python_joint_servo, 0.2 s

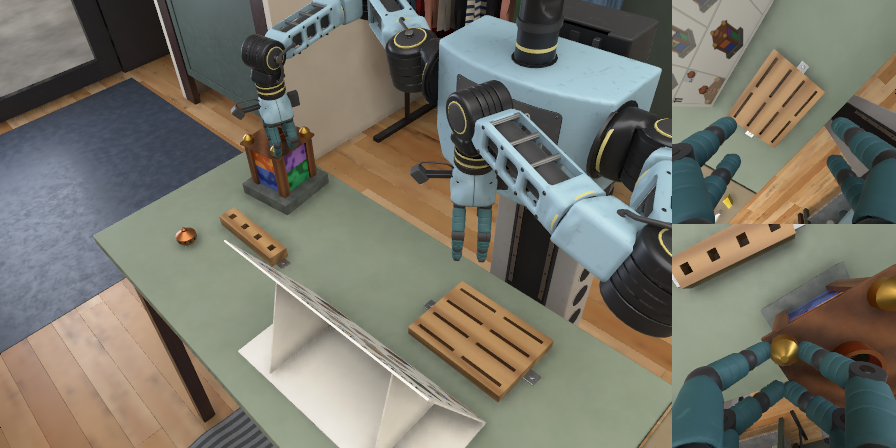R joints 79 124 -81 131 -85 86 -62, 245 -471 166, -2 1 -100, -36 -93 0, 19, tips 18 -17 131, 19 18 131, -19 6 127, -19 -6 127. L joints 98 29 -75 135 -71 98 -33, 252 52 251, 0 0 -100, -78 -63 0, 79, tips 19 48 131, 19 -48 131, -19 -48 131, -19 48 131. Torso joints 729. Base. Camera 802 453 895, -44 -60 -67, -75 65 -10
right.servo_j([1.372, 2.170, -1.409, 2.278, -1.478, 1.510, -1.090])
right.gripper.move(0.019)
right.move_thumb(0.018, -0.017, 0.131)
right.move_index(0.019, 0.018, 0.131)
right.move_middle(-0.019, 0.006, 0.127)
right.move_ring(-0.019, -0.006, 0.127)
left.servo_j([1.712, 0.508, -1.310, 2.358, -1.245, 1.712, -0.577])
left.gripper.move(0.079)
left.move_thumb(0.019, 0.048, 0.131)
left.move_index(0.019, -0.048, 0.131)
left.move_middle(-0.019, -0.048, 0.131)
left.move_ring(-0.019, 0.048, 0.131)
torso.move(0.729)
base.move(0.000, 0.000, 0.000)

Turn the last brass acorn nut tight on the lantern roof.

right.servo_j([1.358, 2.149, -1.398, 2.287, -1.469, 1.495, -0.428])
right.gripper.move(0.004)
right.move_thumb(0.018, -0.003, 0.125)
right.move_index(0.019, -0.002, 0.122)
right.move_middle(-0.019, -0.003, 0.122)
right.move_ring(-0.019, 0.003, 0.123)
left.servo_j([1.710, 0.508, -1.313, 2.359, -1.248, 1.710, -0.576])
left.gripper.move(0.080)
left.move_middle(-0.019, -0.049, 0.131)
left.move_ring(-0.019, 0.049, 0.131)
torso.move(0.730)
